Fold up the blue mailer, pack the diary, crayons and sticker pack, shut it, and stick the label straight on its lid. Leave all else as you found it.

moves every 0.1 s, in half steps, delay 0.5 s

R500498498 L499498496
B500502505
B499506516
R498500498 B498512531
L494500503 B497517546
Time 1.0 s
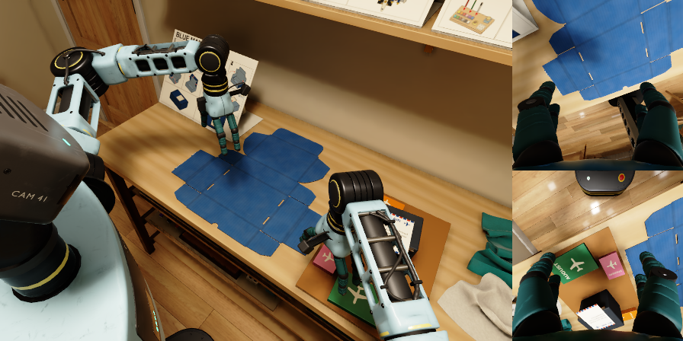C546 R544646331500600500451500587112t519434631i519566631m481566631r481434631e546601255 L481628412500600500549500413112t519566631i519434631m481434631r481566631e405585411

B496522558
B495525565
B495526568
B495525567
B496523563
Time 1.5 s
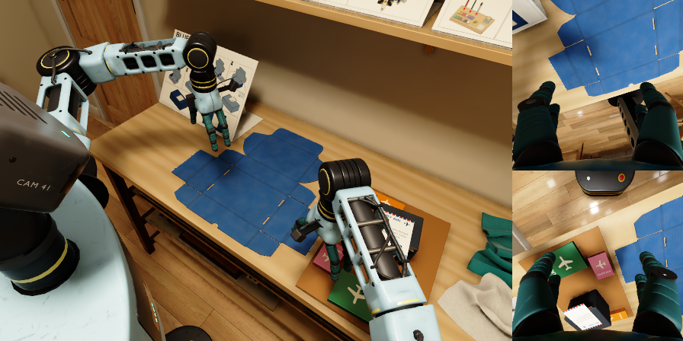C546 R539646340500600500445500584112t519434631i519566631m481566631r481434631e546601262 L471628417500600500555500416112t519566631i519434631m481434631r481566631e397585411

B496520555
B497516543
B498510528
B500504512
hold
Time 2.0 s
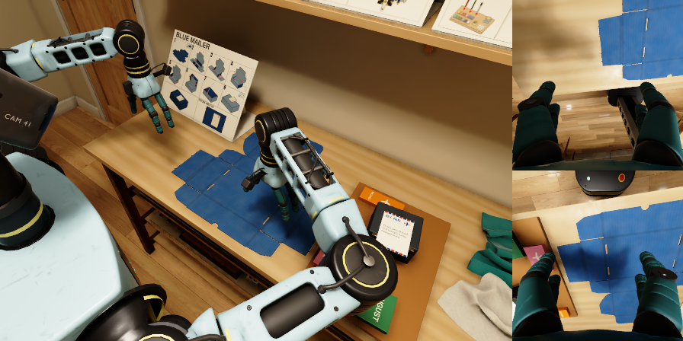C546 R511646375500600499426501567112t519434631i519566631m481566631r481434631e539601300 L426628433500600500574500433112t519566631i519434631m481434631r481566631e359585408

hold
hold
hold
R498496498t500504500i500496500m500496500r500504500 L496496499t500495500i500505500m500505500r500495500
R502494498t500512500i500488500m500488500r500512500 L499494496t500488500i500512500m500512500r500488500
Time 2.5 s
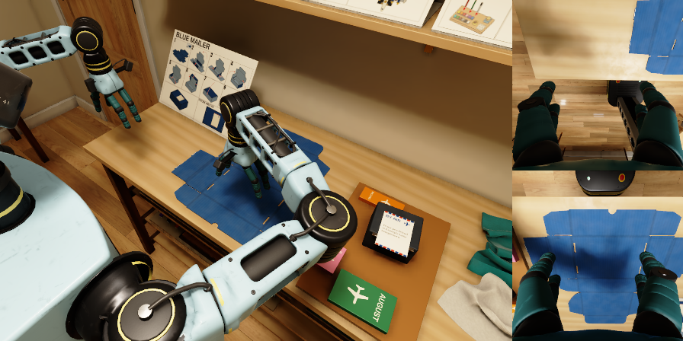C546 R496646388500600499419501558112t519434631i519566631m481566631r481434631e531601319 L405628435500600500581499442112t519566631i519434631m481434631r481566631e338585402

Rt500512500 L503492495t500488500i500512500m500512500r500488500
R501496496t500511500i500489500m500489500r500511500 Lt500489500i500511500m500511500r500489500
Rt500511500i500489500m500489500r500511500 Lt500489500i500511500m500511500r500489500
Rt500511500i500489500m500489500r500511500 Lt500489500i500511500m500511500r500489500
Rt500511500i500489500m500489500r500511500 Lt500489500i500511500m500511500r500489500
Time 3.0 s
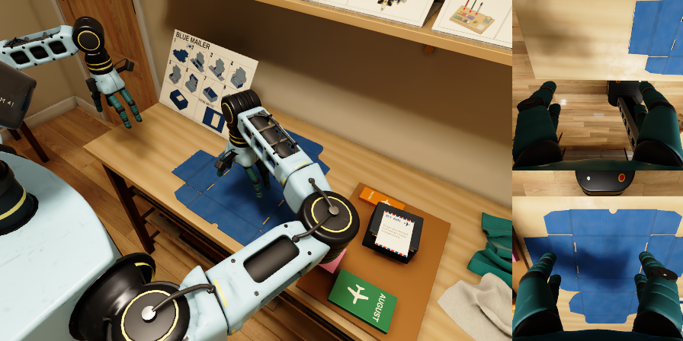C546 R497646387500600500419500559111t519437631i519564631m481564631r481436631e531601320 L406628435500600500581500441110t519563631i519437631m481437631r481563631e338585402

Rt500511500i500490500m500490500r500510500 Lt500489500i500511500m500511500r500489500
Rt500511500i500489500m500489500r500511500 Lt500489500i500511500m500511500r500489500
Rt500512500i500489500m500489500r500511500 Lt500488500i500511500m500511500r500489500
R501498496t500512499i500489499m500489499r500511499 L501498496t500488500i500512500m500512500r500488500
R501498494t500513499i500488499m500488499r500512499 Lt500487500i500512500m500512500r500488500
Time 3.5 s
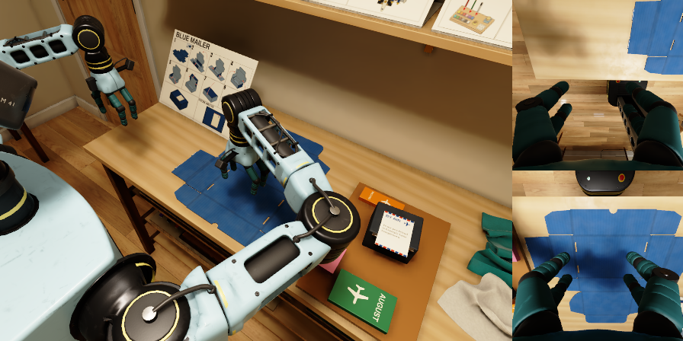C546 R497645387500600500419500559074t519456631i519546632m481546632r481454632e531600319 L406627435500600500581500441073t519544631i519454631m481454631r481546631e338585402

Rt500506500i500487500m500487500r500513500 Lt500494500i500512500m500512500r500488500
Rt500505500i500495500m500495500r500505500 Lt500495499i500506499m500506499r500494499
Ri500495500m500495500r500505500 L499498496
Rt500503499i500496499m500496499r500504499 Lt500494499i500506498m500506498r500494498
Rt500507498i500489497m500489497r500511497 Lt500501500i500501500m500501500r500499500
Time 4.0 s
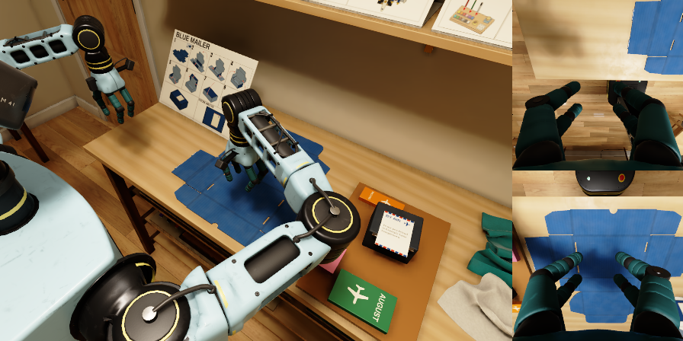C546 R497645387500600500419500559040t519474631i519530631m481530631r481470631e531600319 L406627435500600500581500441039t519526632i519470632m481470632r481530632e338585402

Rt500502500i500496499m500496499r500504499 L502498498t500497499i500507498m500507498r500493498
Rt500505499i500492498m500492498r500508498 L506502501502506498500t500502501i500500501m500500501r500500501
Rt500496501i500504501m500504501r500496501 L518508507507516495500
Ri500504502m500504502r500496502 L529516515513528492500
L545524522518540487500
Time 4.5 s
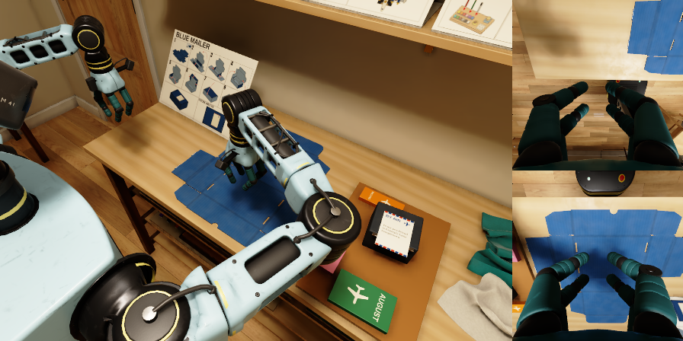C546 R497645387500600500419500559022t519482630i519520631m481520631r481480631e531600319 L406627435500600500581500441020t519517630i519480630m481480630r481520630e338585402

L558532530525554483500
Ri500501500m500501500r500499500 L574536537533570480500
L586540539543586478500
L601540539551600479500
L616538534563614478500e519524517
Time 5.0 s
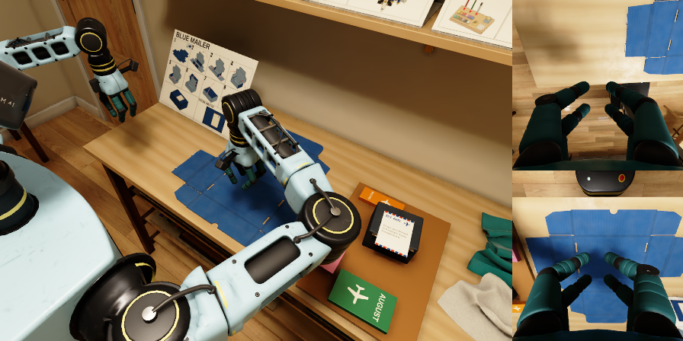C546 R497645387500600500419500559020t519482631i519518631m481518631r481482631e531600319 L409629437503600504575500433022t519519631i519481631m481481631r481519631e338585403

L629534525576626480500e522530518
L642528511590636482500e524536520
L653520493607646483500e528538521
L661510471625654483500e535538522
L663500448647660483500e541548525
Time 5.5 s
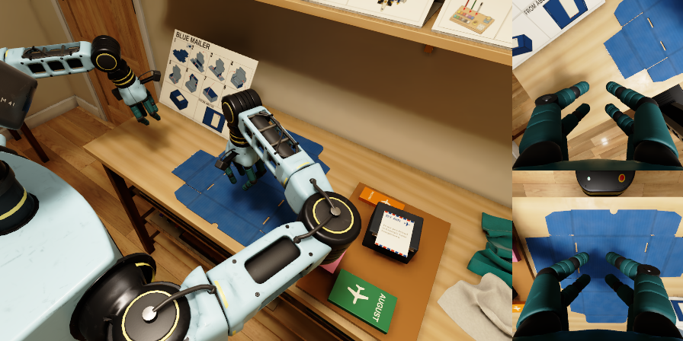C546 R497645387500600500419500559022t519481631i519519631m481519631r481481631e531600319 L424637445521596520535511407022t519519631i519481631m481481631r481519631e342586405

Re496502503 L652494432668658484500e545558522
L623488427680644482500e539564515
L584490434682626481500
L543494447680606482500
L508502456678594482500
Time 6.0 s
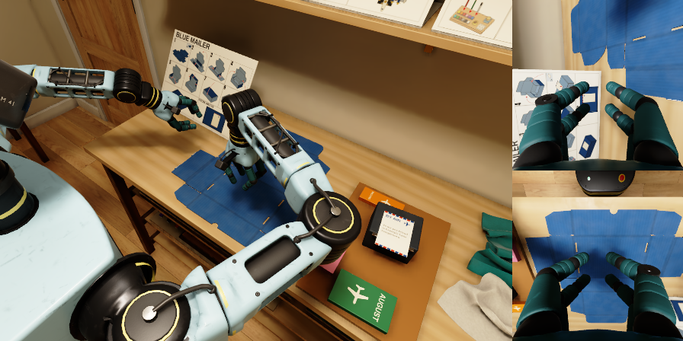C546 R497645387500600500419500559022t519481631i519519631m481519631r481481631e531600319 L459642447566567534449573454022t519519631i519481631m481481631r481519631e348592410

L478508457673586481500e485568482
L455512445667586482500e475562476
L438518426657588482500e468556471
L425524414646590486500e468548471
L416532416632588488500e468540471
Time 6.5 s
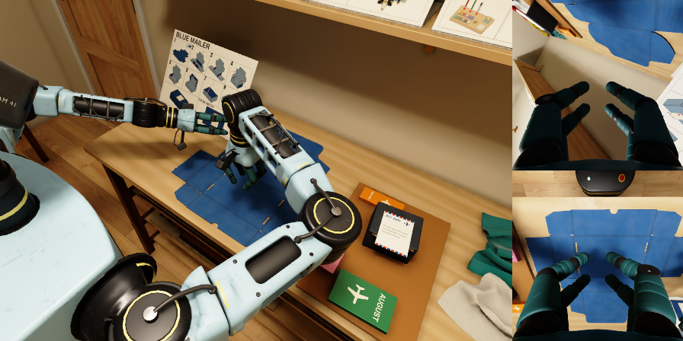C546 R497645387500600500419500559022t519481631i519519631m481519631r481481631e531600319 L480639435596525511480541589022t519519631i519481631m481481631r481519631e355604413

L408542431619582495500e471532473
L404548450604576499500e473526474
L405552470591566506500e475520476
L408552486577558510500e480516479
L418546497563548513500e485512484
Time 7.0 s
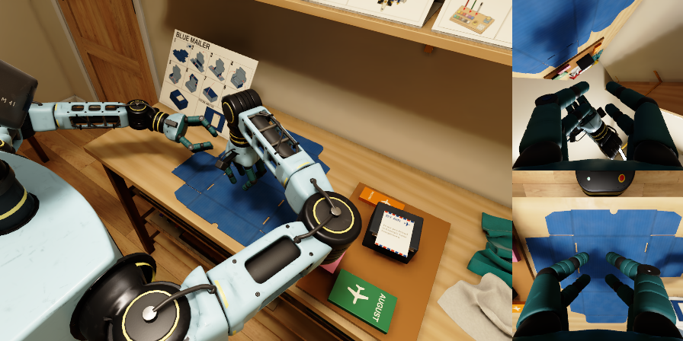C546 R497645387500600500419500559022t519481631i519519631m481519631r481481631e531600319 L470642420593521471536434566022t519519631i519481631m481481631r481519631e350616408

L429538503549538513500e488508488
L446528506537528512500e492508491
L464518504524518508500
L482508501513510506500
hold
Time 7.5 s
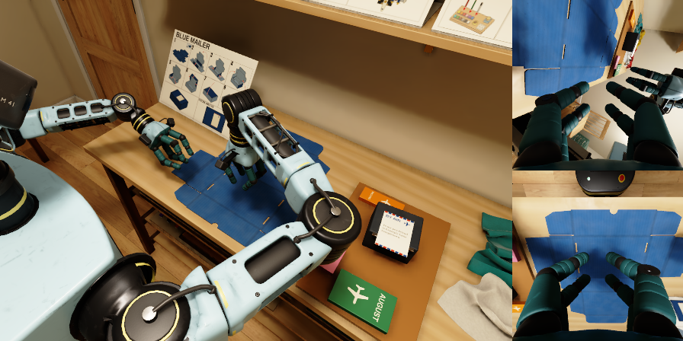C546 R497645387500600500419500559022t519481631i519519631m481519631r481481631e531600319 L452651412575547453550414494022t519519631i519481631m481481631r481519631e343620403

hold
L500498498
hold
hold
R502500498
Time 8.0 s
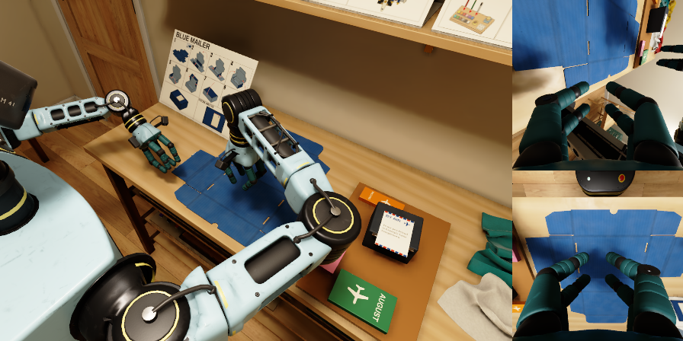C546 R497645387500600500419500559022t519481631i519519631m481519631r481481631e531600319 L441658413562564454551423462022t519519631i519481631m481481631r481519631e340621400

R503504504505498503500
R504510513515494505500
R511516525528490509500e512534477
R519518535541486511500e519550460
R533520545555482510500e522568443
R548514552570478504500e523576427
R571502554582476493500e524580406
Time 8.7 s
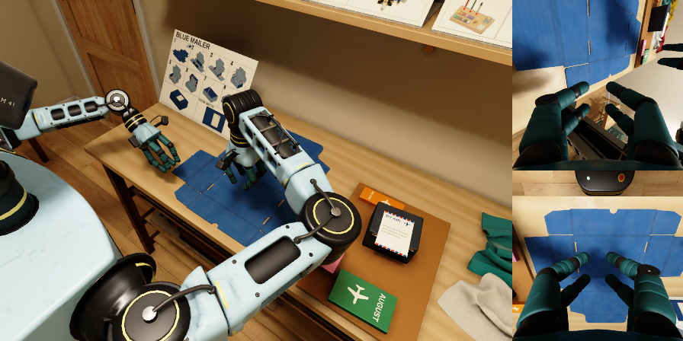C546 R497646387499600501419499558022t519481631i519519631m481519631r481481631e531601319 L441658413561564454552424462022t519519631i519481631m481481631r481519631e341621401

R596484546594474479500e520580385
R619460527600472457500e514576365
R635432502605470430500e507564348
R638400475606470401500e499544340
R618370454606468377500e493520349
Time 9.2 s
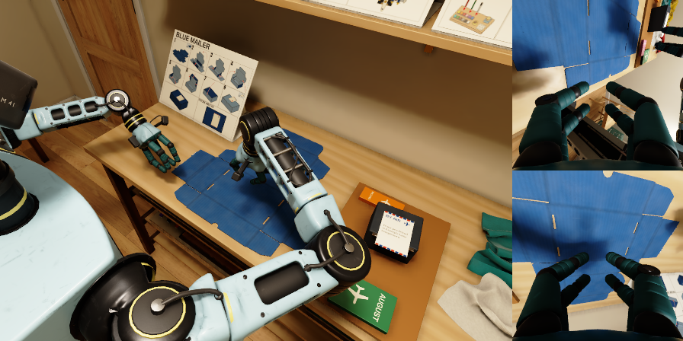C546 R503649398491593534413476543022t519481631i519519631m481519631r481481631e535611310 L441658413561564454552424462022t519519631i519481631m481481631r481519631e340621401

R577352445599464364500e490500368
R526354444590458360500e489490396
R476382445577448364500
R437430444560438369500e493484448
R416488440541428377500e495486462
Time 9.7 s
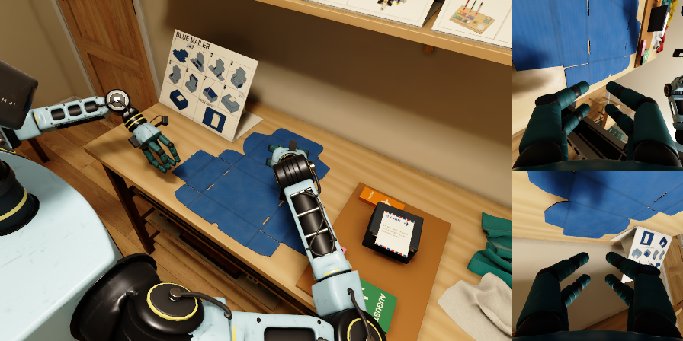C546 R529637402507548587400498509022t519481631i519519631m481519631r481481631e538625283 L441658413561564454552424462022t519519631i519481631m481481631r481519631e340621401

R410548431518422385500e497486474
R420600419497420395500e498488480
R442636407478424402500e499486482
R469656398464430413500e499488486
R496656391455438423500e500488488
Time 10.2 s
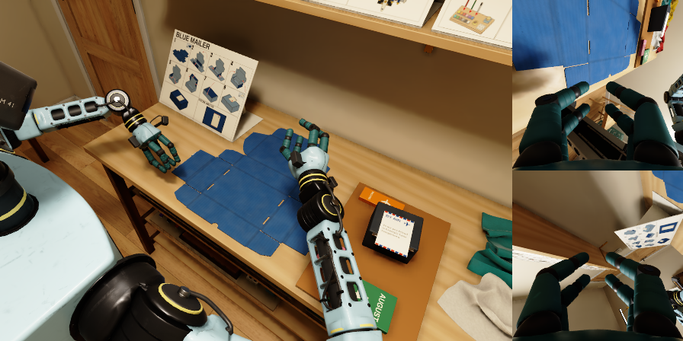C546 R532611393494491599433574502022t519481631i519519631m481519631r481481631e536622262 L441658413561564454552424462022t519519631i519481631m481481631r481519631e341621401

R517644391452448436500e501490492
R528622397452458446500e501490494
R533596411458468457500e499496496
R528568430466478470500
R520540454478486480500
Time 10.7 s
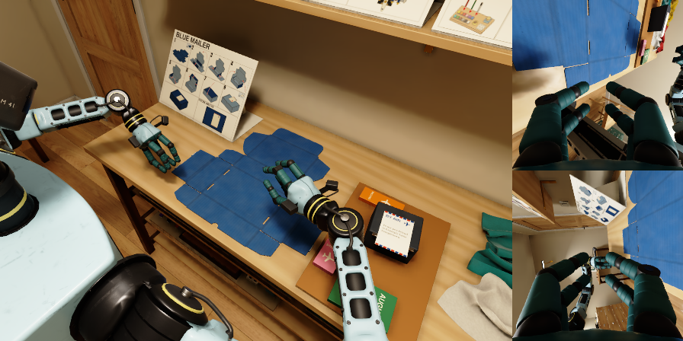C546 R515633374440522577512598482022t519481631i519519631m481519631r481481631e536619256 L441658413561564454552424462022t519519631i519481631m481481631r481519631e341621401

R510520476
hold
hold
hold
hold
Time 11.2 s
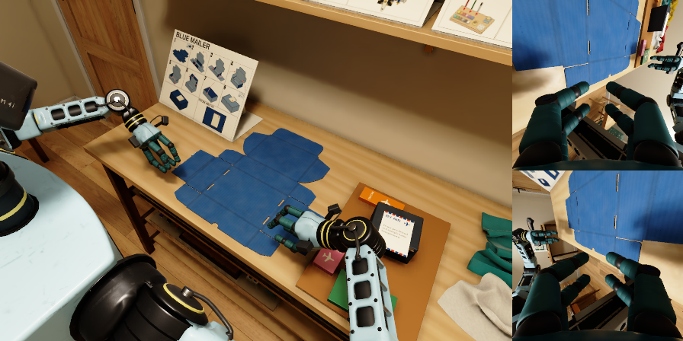C546 R521656355438560549548580463022t519481631i519519631m481519631r481481631e536617254 L441658413561565454552424462022t519519631i519481631m481481631r481519631e341621401

hold
hold
R498498500
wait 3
R496528499 L499528496
R494558501 L501558496
R492580501498502500500 L503580495
R492582501 L503584495
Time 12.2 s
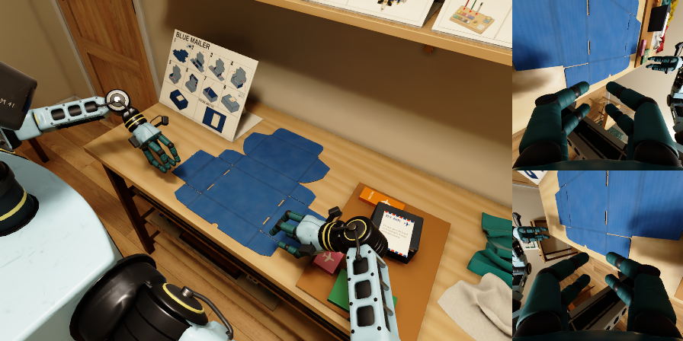C546 R521658353439564546552577462022t519481631i519519631m481519631r481481631e536616254 L441658413561565454552424462022t519519631i519481631m481481631r481519631e341621401

R494558501 L501560496500500500500
R496530499
R498510498
hold
hold
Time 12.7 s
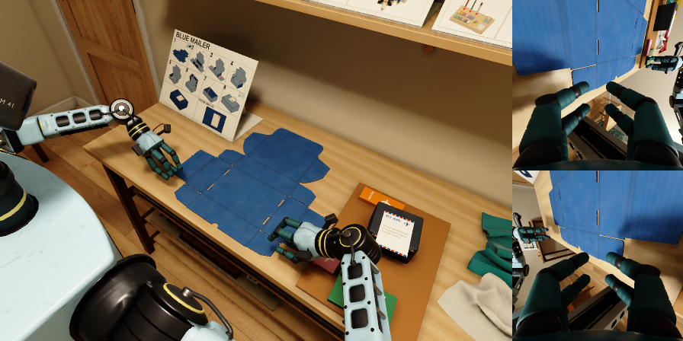C546 R521665354438564546551577462022t519481631i519519631m481519631r481481631e535620255 L442665413561564454552423462022t519519631i519481631m481481631r481519631e342624400

hold
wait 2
L498500500
hold
L498500500
L498498500
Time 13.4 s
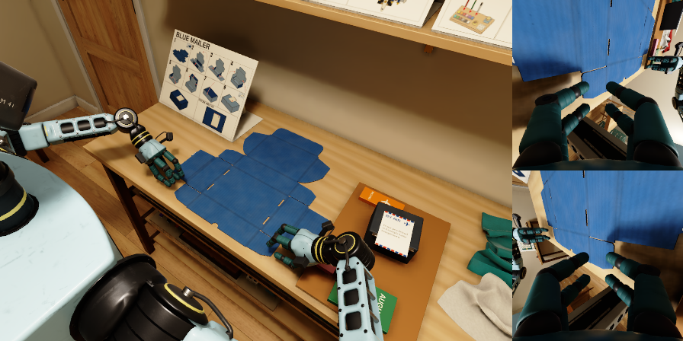C546 R520673354439564546551576461022t519481631i519519631m481519631r481481631e534623256 L442673412561564454552423462022t519519631i519481631m481481631r481519631e343627399

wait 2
R498516502502498500500 L505514495
R497530505 L512530490
R495534505 L514532489
R493524505 L510526490
R491514506 L508514490
R489504506 L508506490
R487502508 L510502490
R487500508 L512500490
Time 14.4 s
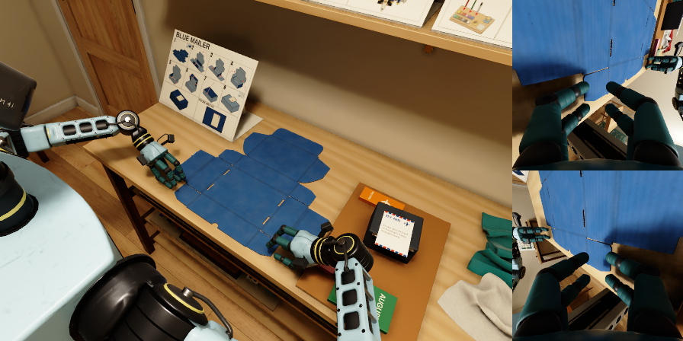C546 R520676355438564546551577462022t519481631i519519631m481519631r481481631e534624257 L443676412561564454552423462022t519519631i519481631m481481631r481519631e344628399

R489498506m500501501 L509498492500500498500
R491498506 L509498492m500499500
R491496506 L507496493
R491494506 L507492493
R491488506i500498500 L507488493m500502500
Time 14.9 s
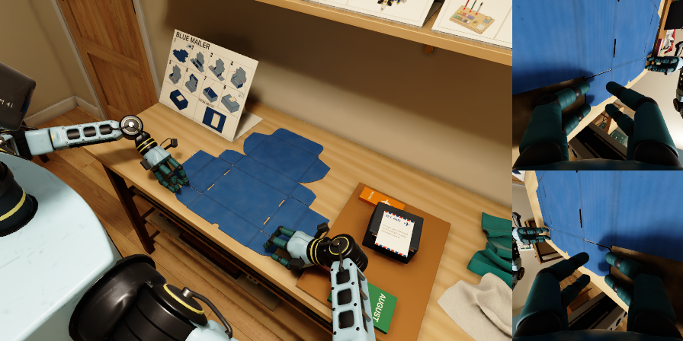C546 R519678356439564546552577462022t519481631i519519631m481519631r481481631e533627258 L445678410561565454552424462021t519519631i519482631m481482631r481519631e345630399

R491482506m500497500 L509482492
R489474506i500495499m500495499 L508474490i500505500m500505500
R485466507m500493499 L512466488i500507499m500507499
R479462510i500492499m500492499 L516462485i500509499
R476462514i500491498m500490498 L521462482i500510498m500510498
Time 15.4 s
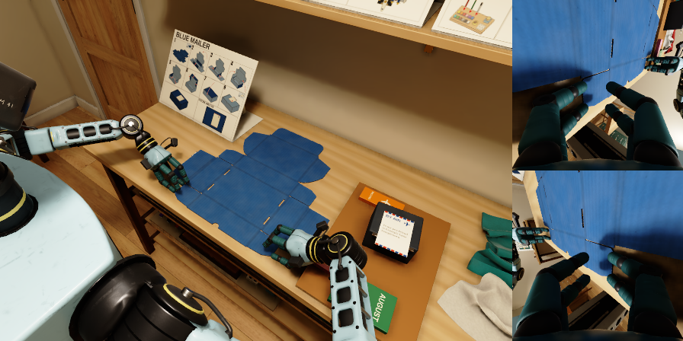C546 R518677356439565545552576461025t519481631i519522632m481522632r481481631e533626259 L446677410561565455552424461025t519519631i519477632m481478631r481519631e345630399

R473466517i500490498m500489498 L524466477i500511498m500511498
R469472520i500489498m500489498 L528470477i500512498m500511498
R471482518m500491499 L526482477i500509498m500508498
R480492512 L519492482
R496498501i500503501m500502502 L501500496i500499501m500498501
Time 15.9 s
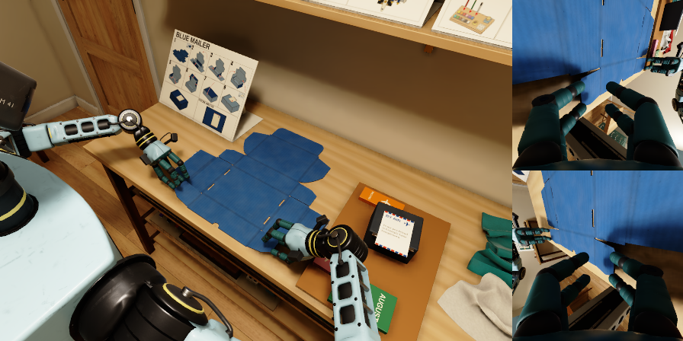C546 R517671357439566545553575461028t519481631i519524632m481525632r481481631e534624258 L447671410561565455552424461028t519519631i519475632m481476632r481519631e345628400

R510506490i500507502m500506503 L485506507i500495503m500494503
R525520479i500509503m500508503 L473520517i500493503m500492503
R530536474i500508503m500509503 L465536521i500492503m500491503
R528552477m500508502 L469552520i500493502m500493502
R523558482i500502500m500504501 L474558515i500496501m500496501
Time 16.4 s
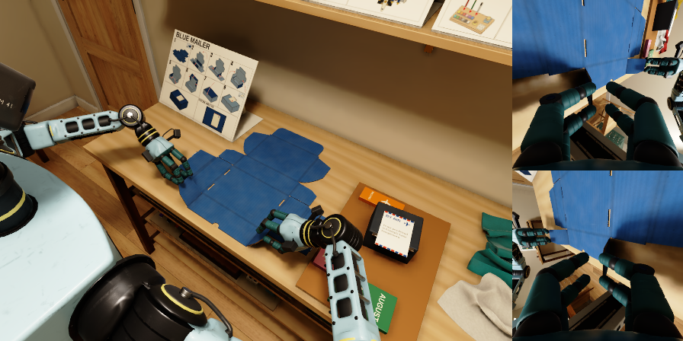C546 R514666360439565545552576462012t519481631i519509628m481509628r481481631e535624260 L450665407561565455552424461012t519519631i519490628m481491628r481519631e346628401

R514546487m500501500 L483546509i500498500m500499500
hold
R501510496
hold
hold
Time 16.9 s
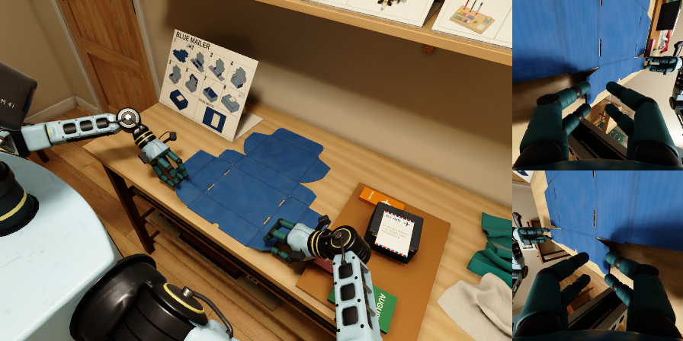C546 R519672356438564546551577462022t519481631i519518632m481519632r481481631e534624258 L445672410562564454551423462021t519519631i519482631m481481631r481519631e344628400

hold
R487500508 L514502487
R477502516500504498500 L528504477504492501500
R469502518506530491500 L531504470512466498500
R468500512513558483500 L523502469521440492500
R472496501517568481500 L509496474523432490500
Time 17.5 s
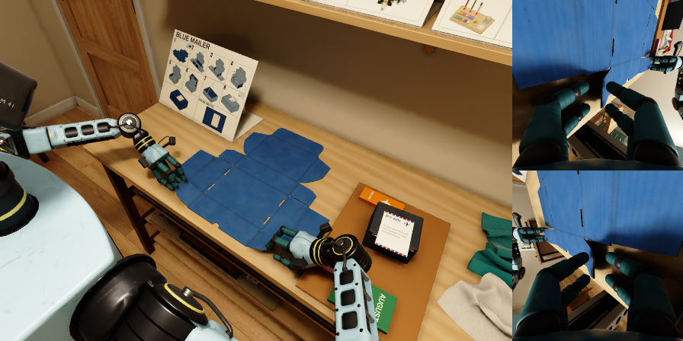C546 R520677355438564546551577462022t519481631i519519631m481519631r481481631e533626258 L444677411562564454551423462022t519519631i519481631m481481631r481519631e344629399

R477494494518562485500m500501500 L502494477520438486500
R485496495516552487500 L499494482516448487500m500497501
R489498496514546489500 L499496486514454487500
R489496498511532494500 L500496490508468490500e481512475
Rm500503501 L501496494505482495500m500496501e491516481
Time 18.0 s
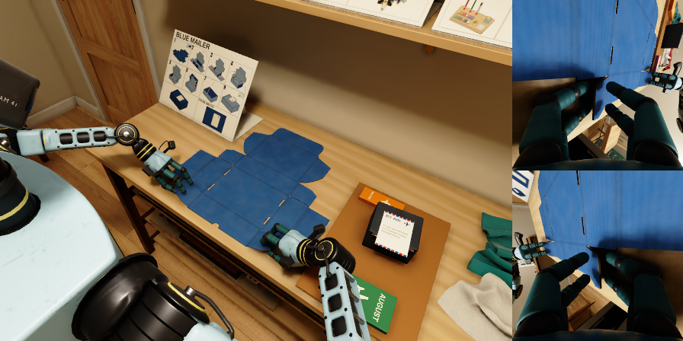C546 R516678358449566555549575456022t519481631i519519631m481518631r481481631e533623254 L449678408568566468557425466022t519519631i519481631m481483631r481519631e341628397

Rm500503501 Lm500496501
R498498498502502500500
Rm500502500 Lm500496501
hold
Rm500502500
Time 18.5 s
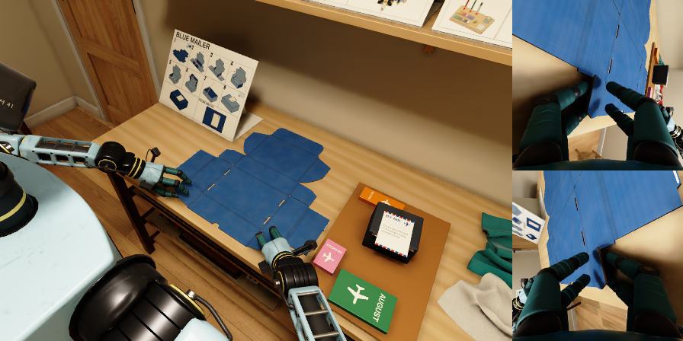C546 R514677358481563575538575446022t519481631i519519631m481517630r481481631e533613246 L449677406578563504562424480022t519519631i519481631m481483631r481519631e333623393

Rt500504500i500496500m500496500r500505500 Lt500494500i500505500m500504500r500495500
Lm500505500
Rt500504500i500496500m500496500r500505500 Lt500494500i500505500m500505500r500494500
Rt500504500i500495500m500496500r500505500 Lt500494500i500505500m500505500r500494500
Rt500504500m500496500r500505500 Lt500494500i500505500m500505500r500494500
Rt500504500i500496500m500496500r500505500 Lt500494500i500505500m500505500r500494500
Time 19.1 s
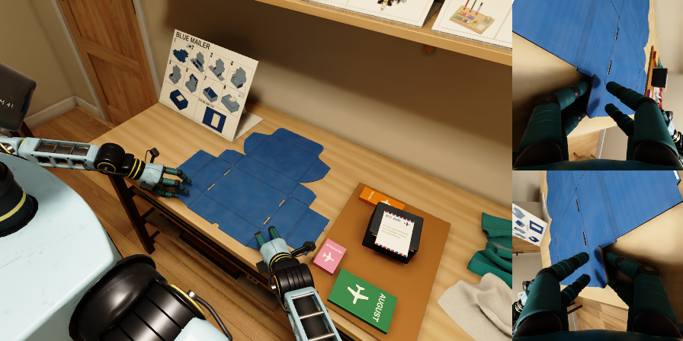C546 R514677358483562577537576447022t519481631i519519631m481519631r481481631e533613246 L449677406578562507562424481022t519519631i519481631m481482631r481519631e332624392

Rt500504500i500495500m500495500r500505500 Lt500494500i500505500m500506500r500494500
Rt500504500m500495500r500505500 Lt500499500i500505500m500500499r500495500
Rt500504500i500495500m500495500r500505500 Lt500494497i500507497m500508497r500494497
Ri500498500m500500499r500501500 Lt500484491i500523487m500523487r500480488
Rt500508496i500486493m500486493r500514493 Lt500475484i500534475m500535476r500468476
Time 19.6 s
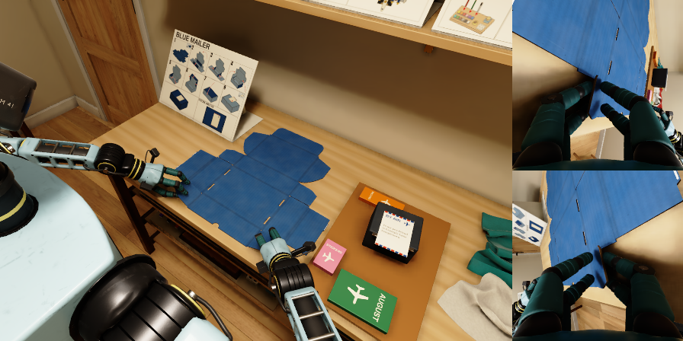C546 R514677358483562577537576447011t519486631i519513631m481514631r481487631e533613246 L449677406578562507562424481007t519511632i519487631m481487631r481512631e332624392

Rt500518489i500472482m500471482r500528481 Lt500473482i500537471m500538471r500465472
Rt500525483i500463470m500462471r500537470 Lm500537472r500467473
Ri500464471m500464472r500536471 Lt500475483r500467474
Rt500522486i500464472
R502498498498500500500r500535473 L498498500498500502500i500537471
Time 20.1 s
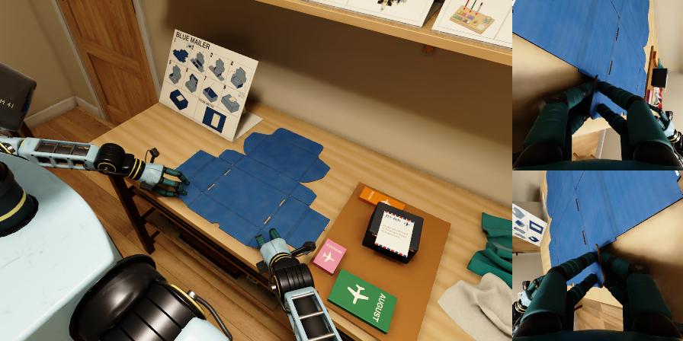C546 R514677358483562577537576447002t519491631i519509632m481510632r481492632e533613246 L449677406578562507562424481000t519506631i519492631m481491631r481505631e332624392

R504496499493500505500 L498496502493500505500
R507492503484500515500 L501492506481500509500
R510488508475500529500 L502490512466500514500
R509486517467498543500 L504488520451500519500
R506486521463500555500 L502486524436498520500
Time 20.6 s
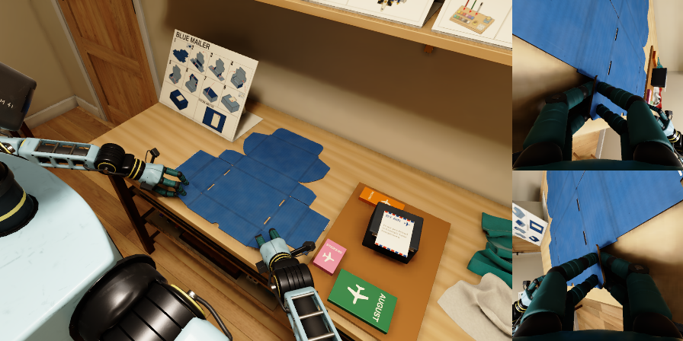C546 R513677358483562577537576447000t519494629i519507630m481508630r481495630e533613246 L449677406578562507562424481000t519505630i519492631m481491631r481504630e333624392

R502486522463504564500 L499488527426496518500
R498488521460510570500 L494488523422490516500
R493492519458516571500 L492490522420484517500
R491494516458524571500 L489494518420476519500
R488498512456530569500 L486498513420470521500t500476484i500537470r500468475
